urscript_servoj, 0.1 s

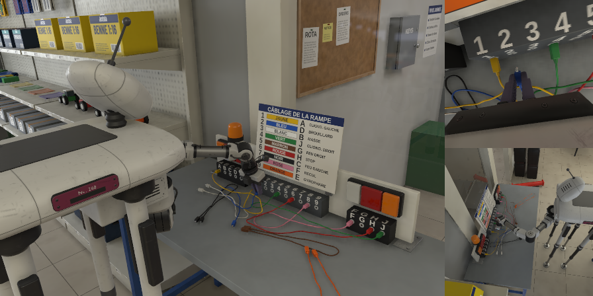R joints -61 100 96 98 -87 -67 -38, 831 110 45, 34 0 -94, -2 -100 -1, 12. Torso joints 636. Base. Camera -255 -865 800, 63 69 -35, 72 -69 -6
servoj([-1.0560, 1.7455, 1.6774, 1.7047, -1.5103, -1.1666, -0.6673])
rq_move(227)
set_torso([0.636])
set_base([0.000, 0.000, 0.0000])

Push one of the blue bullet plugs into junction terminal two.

servoj([-0.9796, 1.7464, 1.6736, 1.5683, -1.6259, -1.2919, -0.5638])
rq_move(255)
